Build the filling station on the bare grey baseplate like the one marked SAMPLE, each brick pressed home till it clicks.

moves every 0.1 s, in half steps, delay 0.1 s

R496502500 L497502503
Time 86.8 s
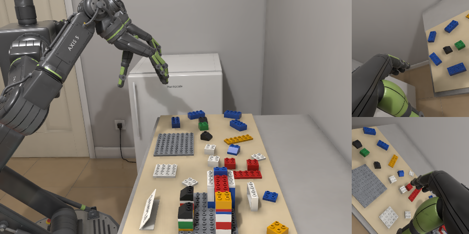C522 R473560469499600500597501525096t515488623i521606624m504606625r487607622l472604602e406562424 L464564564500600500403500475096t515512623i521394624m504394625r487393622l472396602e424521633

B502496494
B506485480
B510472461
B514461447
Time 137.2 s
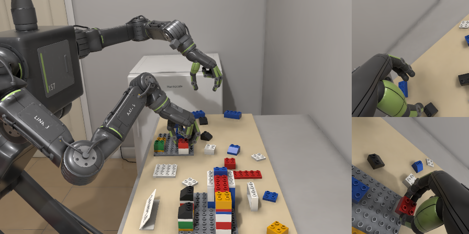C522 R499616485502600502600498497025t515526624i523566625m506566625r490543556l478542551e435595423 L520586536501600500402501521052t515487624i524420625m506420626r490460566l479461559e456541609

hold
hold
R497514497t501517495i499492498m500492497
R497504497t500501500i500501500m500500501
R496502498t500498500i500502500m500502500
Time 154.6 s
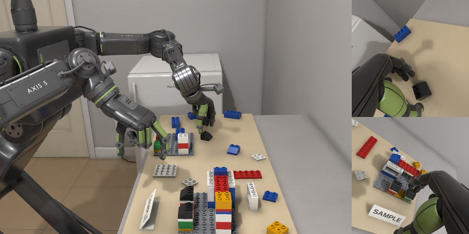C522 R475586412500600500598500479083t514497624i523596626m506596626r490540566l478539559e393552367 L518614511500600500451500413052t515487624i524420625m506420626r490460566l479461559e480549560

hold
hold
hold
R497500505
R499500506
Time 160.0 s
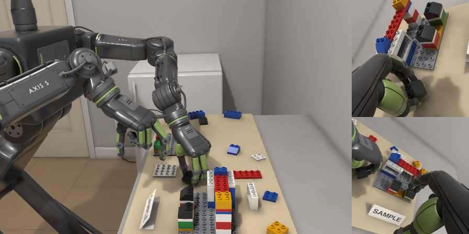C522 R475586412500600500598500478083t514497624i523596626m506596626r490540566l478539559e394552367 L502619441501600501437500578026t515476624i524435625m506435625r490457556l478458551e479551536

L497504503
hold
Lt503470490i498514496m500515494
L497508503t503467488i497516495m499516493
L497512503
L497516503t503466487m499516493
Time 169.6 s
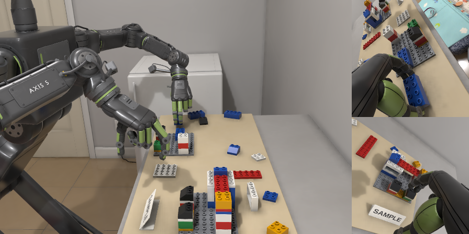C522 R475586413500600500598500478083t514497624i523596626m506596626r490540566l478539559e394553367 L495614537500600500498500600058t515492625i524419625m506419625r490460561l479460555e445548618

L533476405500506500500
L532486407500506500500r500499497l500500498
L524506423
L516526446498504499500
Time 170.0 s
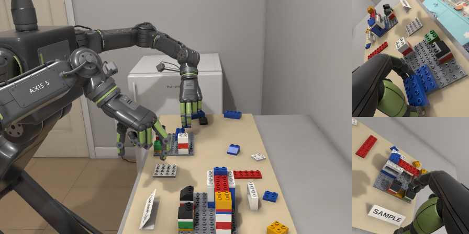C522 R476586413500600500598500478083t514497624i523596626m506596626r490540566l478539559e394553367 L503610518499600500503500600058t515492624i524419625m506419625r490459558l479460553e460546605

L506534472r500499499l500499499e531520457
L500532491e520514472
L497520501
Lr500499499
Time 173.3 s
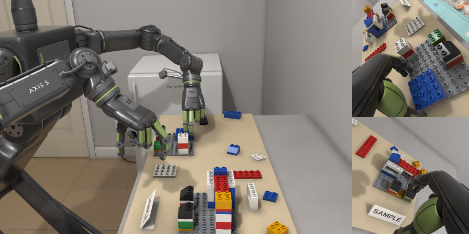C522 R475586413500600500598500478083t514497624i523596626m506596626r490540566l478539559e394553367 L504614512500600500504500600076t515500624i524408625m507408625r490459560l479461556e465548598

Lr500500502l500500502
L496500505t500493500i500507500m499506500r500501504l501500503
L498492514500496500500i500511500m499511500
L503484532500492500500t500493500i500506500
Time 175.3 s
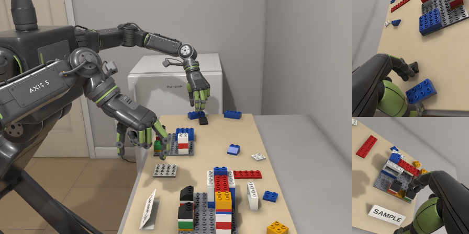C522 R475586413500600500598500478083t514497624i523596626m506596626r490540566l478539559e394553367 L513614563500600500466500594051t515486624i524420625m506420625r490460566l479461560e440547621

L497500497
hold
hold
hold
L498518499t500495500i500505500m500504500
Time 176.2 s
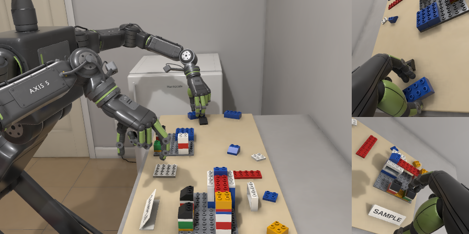C522 R476586413500600500598500478083t514497624i523596626m506596626r490540566l478539559e394553367 L513620562500600500466500594042t515482624i524425625m506424625r490460566l479461560e442548620

Li500505500m500504500
Lt500497500i500505500m500504500
Lt500497500i500504500m500504500
Lt499496500i500505500m500504500
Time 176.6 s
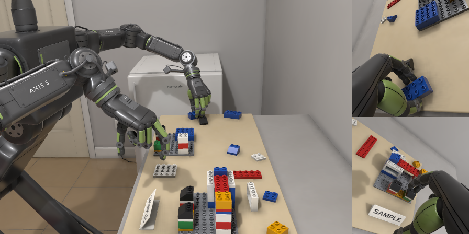C522 R475586413500600500598500478083t514497624i523596626m506596626r490540566l478539559e394553367 L513620562500600500466500594033t516478624i524431625m506429625r490460566l479461560e442548619

Li500505500m500504500
Lt500501500i500499500m500504500
Li500499500m500504501
L496498500t501494499i499504499m500501500r500500499l500500499
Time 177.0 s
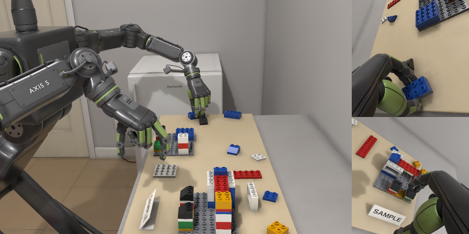C522 R475586413500600500598500478083t514497624i523596626m506596626r490540566l478539559e394553367 L513620562500600500466500594030t515478624i524433626m506433625r490460566l479461560e442548619

L496486498t501483496i499509498m500504498r500500497l500500498
L494474493501494498500t502474493i498513497m500509496l501500497
L493466472501480498500t502474492i498514496m500511495r500500497
L489466451500466500500r500500497l501499497
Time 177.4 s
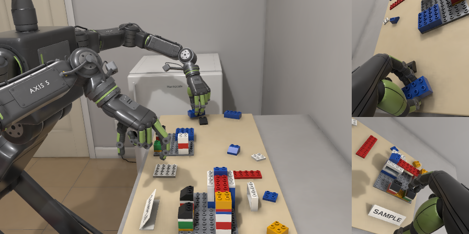C522 R476586413500600500598500478083t514497624i523596626m506596626r490540566l478539559e394553367 L513617561500600500463500593026t515475624i523434626m506433625r490460564l479461558e441548620

L487474437502458501500i499515495m499512495r500500497
L485484432502454501500r500500497l500500498
L484488429500454500500r500500497l500500498
L486492430498452499500
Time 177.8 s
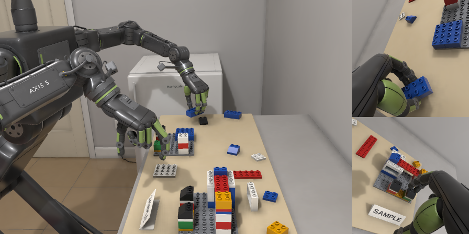C522 R475586413500600500598500478083t514497624i523596626m506596626r490540566l478539559e394553367 L511612548500600501437499577026t515475624i524435625m506434625r490460560l479460555e441545620

L486496430498452499500t503475492i497514496m500511496r500499497l500499498
Re517506506 L485498427500450500500e564522452
L484498416500442500500e579534433
L484498407498436499500r499499499l500499498e592532410
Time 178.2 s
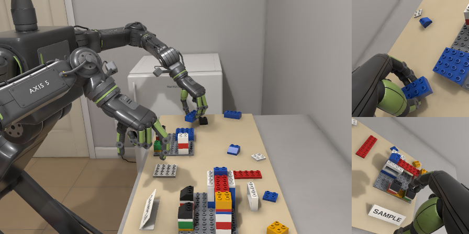C522 R475586413500600500598500478083t514497624i523596626m506596626r490540566l478539559e394553367 L508610532499600501414499550026t515475624i523434626m506434625r491459558l479459553e450546614

L485498414498440499500e590522400
L486502430498450499500e574516406
L487510452500466500500r500499499
L491508472500478500500
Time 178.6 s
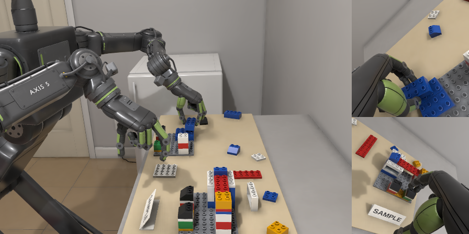C522 R476586412500600500598500478083t514497624i523596626m506596626r490540566l478539559e394553367 L505611515499600500401499513026t515475624i523434626m506434625r490458557l478459551e466551597

L494508489
L498504499500496500500
hold
hold
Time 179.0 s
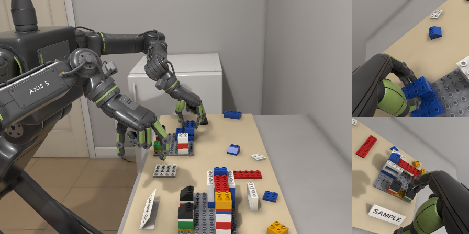C522 R475586413500600500598500478083t514497624i523596626m506596626r490540566l478539559e394553367 L505612512499600500400499505026t515475624i523434626m506434625r490458556l478459551e470553591

hold
hold
L498502504
L497502505
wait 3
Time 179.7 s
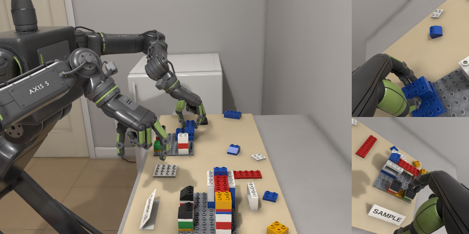C522 R475586413500600500598500478083t514497624i523596626m506596626r490540566l478539559e394553367 L505612513499600500400499506026t515475624i523434626m506434625r490458556l478459551e470553591

L493504501495498497500
L490506502491498496500
L492508503493498497500
L495508502
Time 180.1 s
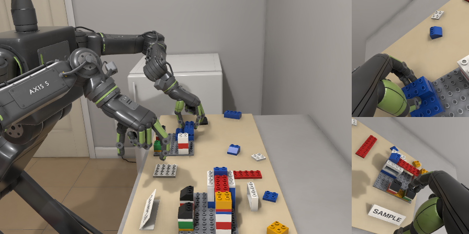C522 R475586413500600500598500478083t514497624i523596626m506596626r490540566l478539559e394553367 L504612513501600496400501505026t515475624i523434626m506434625r490458556l478459551e469554593

L497508501
hold
hold
L497508501t504471490i498516494m499513494r500499500
L497514501t504468489i498518494m499514494
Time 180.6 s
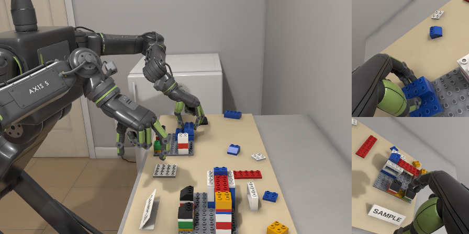C522 R475586413500600500598500478083t514497624i523596626m506596626r490540566l478539559e394553367 L504613513501600495400502504026t515475624i523434626m506434625r490458556l478459551e468554593

L497520501t504467488m499515494
L497524503m500514495
L497530503
L497534503
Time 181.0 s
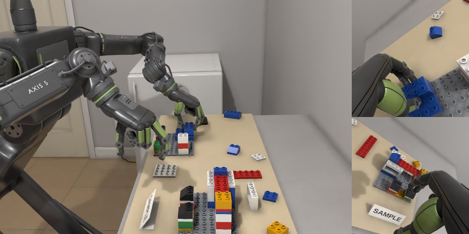C522 R475586413500600500598500478083t514497624i523596626m506596626r490540566l478539559e394553367 L504614512502600495400503504025t514475624i524435625m505434624r490457556l478459551e468555593

hold
L497530503
hold
hold
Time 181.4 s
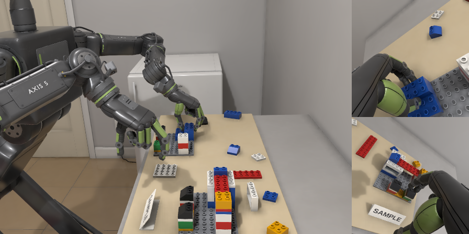C522 R475586413500600500598500478083t514497624i523596626m506596626r490540566l478539559e394553367 L504615512502600495400503504025t514476624i524436625m506435624r490457556l478459551e468556593

L497516503t502482496i499509498m500507498
L497506503t500499500i500500501m500501500
L495504502t500502500i500498500m500498500
L495500502500500500500t500504500i500496500m500496500
L497482505500498500500t500509499i500487499m500489500r500501502l500501501
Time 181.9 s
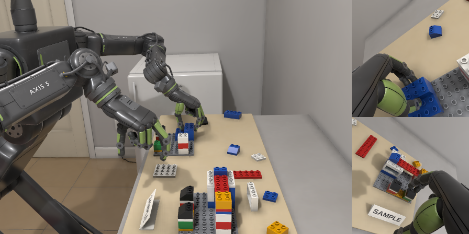C522 R476586413499600500598500478083t514497624i523596626m506596626r490540566l478539559e394554367 L504614512501600495400501504028t514478625i524435626m506434624r490457556l478459551e468555593

L504462511500494500500t501512499i500484499m500486500r500500504l501503503
L528456535500476500500t501507500i500489500m500490501r500501504l500502505e503476499
L556464561502456501500t501502500i500496500r500503504e503478497
L578478580502444501500r500503504l500500502e504486495
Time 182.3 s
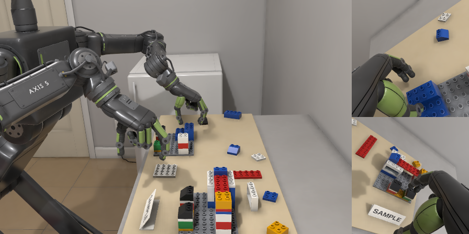C522 R475586413500600500598500478083t514497624i523596626m506596626r490540566l478539559e394553367 L507608516501600495400501496053t515488624i524420625m506421624r490458560l479461554e468552594

L584494589502438501500t500498500r500501504l500499503e507498490
L585502592502436501500r500499504e510506483
L583508591504436502500r500500502e519508469
L583514591504436502500r500500502l501500501e523510460
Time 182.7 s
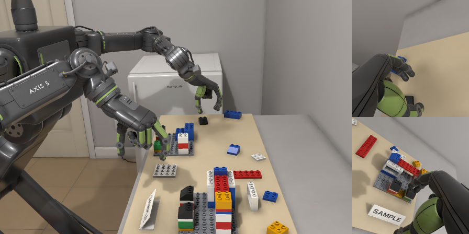C522 R476586413500600500598500478083t514497624i523596626m506596626r490540566l478539559e394553367 L525606534502600497411500453051t515487624i524420625m506420625r490460564l478460558e468550595

L583518589502436501500e528512449
L571520579502444501500
L557524563502456501500l500501501
L538526542502470501500
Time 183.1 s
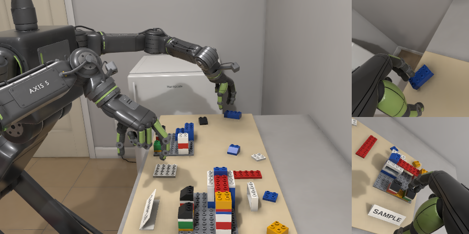C522 R476586413500600500598500478083t514497624i523596626m506596626r490540566l478539559e394553367 L543609553500600499441500419051t515486624i524420625m506420625r490460566l479460559e471551588

L520528524500482500500
L505518509
L498506504501498498500
hold
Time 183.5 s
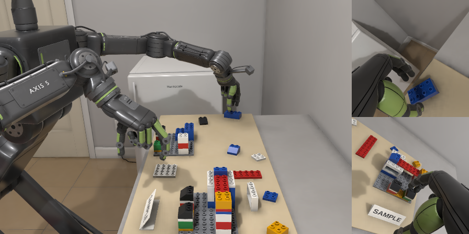C522 R476586413500600500598500478083t514497624i523596626m506596626r490540566l478539559e394553367 L549614559500600499455499411051t515486624i524420625m506420625r490460566l479461559e473554584

hold
L498520499500502500500t500495500i500505500m500505500
L502536501500504500500
L500536500i500505500m500505500
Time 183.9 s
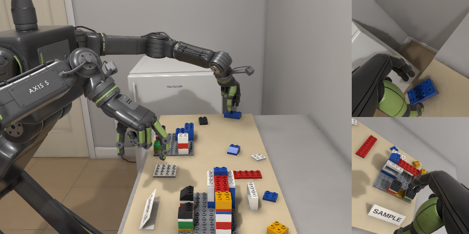C522 R475586413500600500598500478083t514497624i523596626m506596626r490540566l478539559e394553367 L550615559500600500455500411050t515486624i524421625m506421625r490460566l479461559e474555583

L497522501t500496500i500505500m500505500
L495512502i500505500m500505500
Lt500497500i500505500m500505500
Lt500497500i500505500m500505500
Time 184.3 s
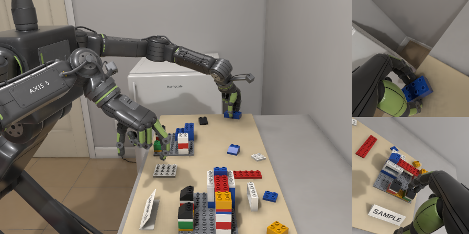C522 R476586413500600500598500478083t514497624i523596626m506596626r490540566l478539559e394553367 L550621559500600500454500411037t515480624i524428625m506428625r490460566l479461559e474557582

Lt500496500i500505500m500505500
Li500505500m500505500
Lt500496500i500505500m500505500
Li500502499m500502499
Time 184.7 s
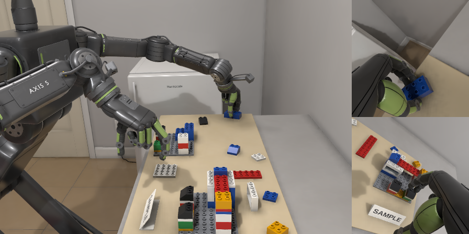C522 R475586413500600500598500478083t514497624i523596626m506596626r490540566l478539559e394553367 L550621559500600500454500411029t515478624i524433625m506433625r490460566l479461559e474557582

Lt501486497i499505498m500505497r500500498l500499498
Lt502477494i498509497m500509496r500500497l501500497
Lt502474492i498511497m500511496l501499497
L491496496500504500500t502475492i498513496m499512495r500500497l501499498
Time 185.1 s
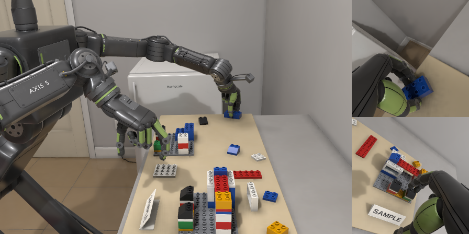C522 R475586413500600500598500478083t514497624i523596626m506596626r490540566l478539559e394553367 L550621559500600500454500411027t516476624i524434625m506434625r490460565l479461558e474557582

L484488488500510500500m499513495r500500497l501500498
L470480473500520500500l500500498
L454476457500530500500r500500497l500500498e498488510
L437474440500542500500e495486515
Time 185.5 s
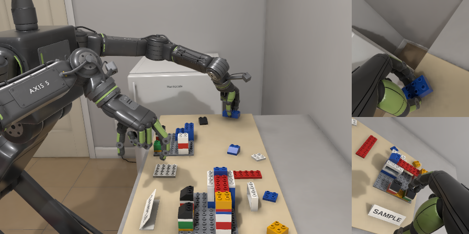C522 R476586413500600500598500478083t514497624i523596626m506596626r490540566l478539559e394553367 L547618556500600500447500415026t516475624i523434625m506434625r490460561l479460555e472556585

L422470425499554502500r500500497l500499498e491488520
L414470414499562502500e493488515
L409472410499566502500
L409474410498566504500r499499498l500499498
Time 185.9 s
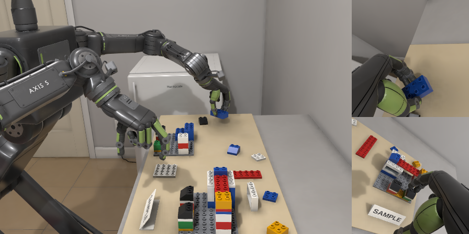C522 R475586413500600500598500478083t514497624i523596626m506596626r490540566l478539559e394553367 L532612541500600500419500441026t516475624i523434625m506434625r491460558l479459553e469552592

L409476410498566504500
L415480417498560504500
L424484425499552502500t501476492r500498499e512490484
L443494443499540502500e513494482
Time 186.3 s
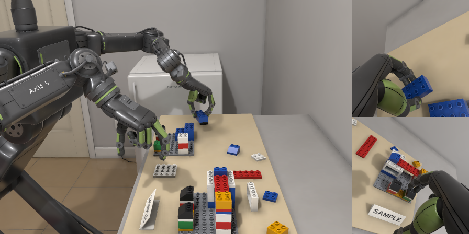C522 R475586413500600500598500478083t514497624i523596626m506596626r490540566l478539559e394553367 L513607522498600500401498485026t516475624i523434625m506434625r490459557l478458551e468551594

Re513502501 L464508464499526502500
L479514484499514502500
L491508496
hold
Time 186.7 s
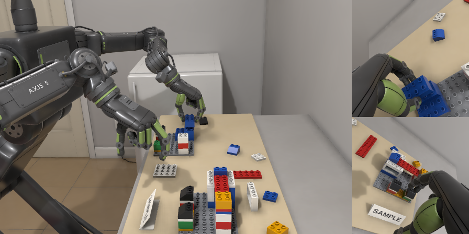C522 R475586412500600500598500478083t514497624i523596626m506596626r490540566l478539559e394552367 L505607513498600501400498506026t515475624i523434625m506434625r490458556l478458551e470550592

hold
hold
L496504500499502497500
L493508501497504497500
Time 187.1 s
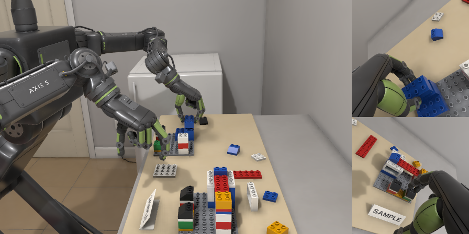C522 R475586413500600500598500478083t514497624i523596626m506596626r490540566l478539559e394552367 L504607513498600500400498507026t515475624i523434625m506434625r490458556l478458551e470550592

L495510502
L497510503
hold
hold
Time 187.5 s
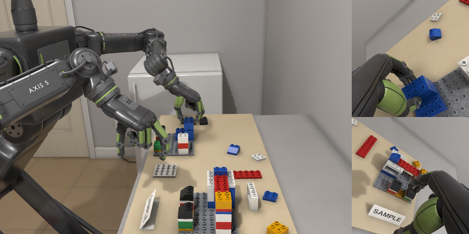C522 R475586413500600500598500478083t514497624i523596626m506596626r490540566l478539559e394552367 L504609513499600499400499509026t515475624i523434625m506434625r490458556l478458551e469551593

L497510501t502472491i499515496m499514495
L497514501t502469489i499516495m499516494
L497520501t502468488
L497524503i498516495
L497530503
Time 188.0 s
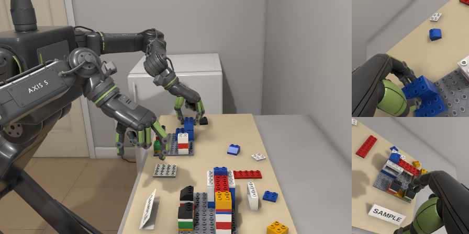C522 R475586413500600500598500478083t514497624i523596626m506596626r490540566l478539559e394552367 L504609513500600499400500508025t515475624i524435625m505435625r490458556l478458551e469552593

L497534503t504467488
hold
L495528502
hold
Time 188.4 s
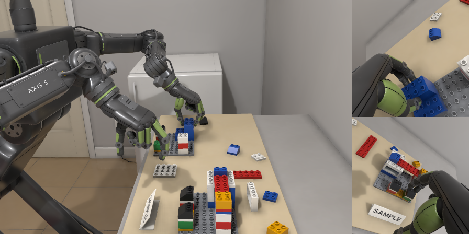C522 R475586413500600500598500478083t514497624i523596626m506596626r490540566l478539559e394553367 L504610513500600499400500508025t515476624i523436625m505436624r490458556l478458551e469552593

hold
L495516502t502482496i499508498m500508498
L495506502t500499500i500500501m500501500
L495504502502500501500t500502500i500498500m500498500
L494500504t500504500i500496500m500496500
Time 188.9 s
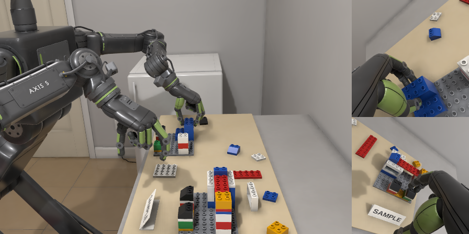C522 R476586413500600500598500478083t514497624i523596626m506596626r490540566l478539559e394553367 L504610513499600499400499508028t515478624i524435626m505435625r490458556l478458551e469552592

L494486508500498500500t500509499i500488499m500488500r500501502l500501501
L497468521500496500500t500511500i500485500m500484500r500503503l501503503
L500460548500490500500t500506500i500489500m501489500r500502506l501502505
L504458577500486500500r500501504l500501504
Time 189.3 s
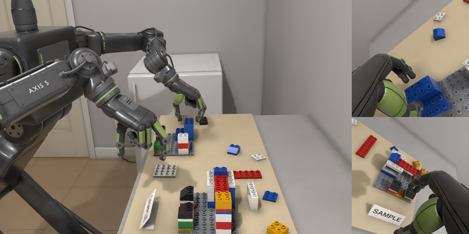C522 R475586412500600500598500478083t514497624i523596626m506596626r490540566l478539559e394552367 L504606516499600500400499506050t515487624i524422625m505422625r490460558l479460553e468551594

L503462598500482500500r500500503l500500502e454478562
L501468608500480500500r500500502l500499503e447478563
L497472611500478500500r500500502
L493476611500478500500r500500502
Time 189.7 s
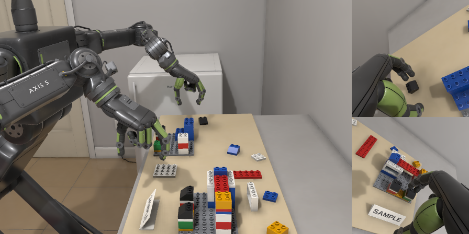C522 R475586413500600500598500478083t514497624i523596626m506596626r490540566l478539559e394553367 L505598537500600499400500492052t515487624i524420625m506420625r490460563l478460557e457546608

L490476612501478498500r500500502l500500502
L486480612502476501500r500500502
L482480611502476501500r500500502
L477480608500478500500l501501501
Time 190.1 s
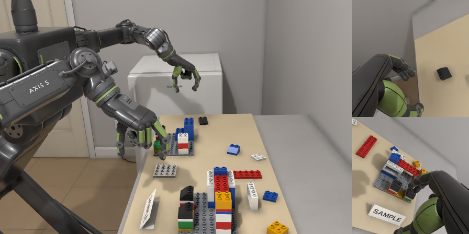C522 R475586413500600500598500478083t514497624i523596626m506596626r490540566l478539559e394553367 L503593561500600500403500475052t515487624i524420625m506420625r490460565l478460559e439545621

L476482595501482498500
L479486579502484501500
L483490556502488501500
L487496538500492500500
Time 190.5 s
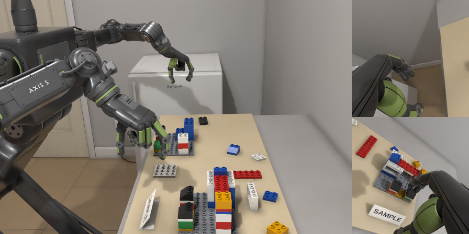C522 R475586413500600500598500478083t514497624i523596626m506596626r490540566l478539559e394553367 L499589580500600500407500462052t515487624i524420625m506420625r490460566l479461560e422545628

L492498518
L497500505
hold
hold
